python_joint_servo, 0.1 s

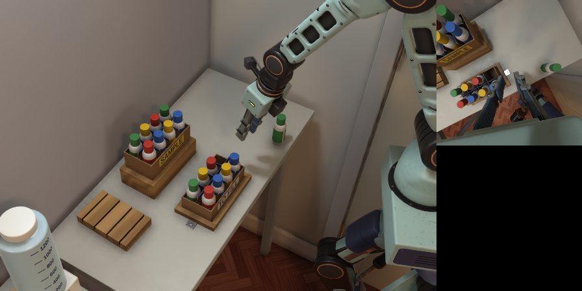R joints -4 19 -26 132 15 16 2, 424 -164 149, 23 -16 -96, -58 -81 0, 27. Torso joints 371. Camera 373 817 1153, 8 -67 -74, -99 -15 3
arm.servo_j([-0.065, 0.332, -0.455, 2.297, 0.263, 0.277, 0.031])
arm.gripper.move(0.027)
torso.move(0.371)

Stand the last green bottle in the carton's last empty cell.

arm.servo_j([-0.178, 0.354, -0.583, 2.297, 0.265, 0.292, 0.194])
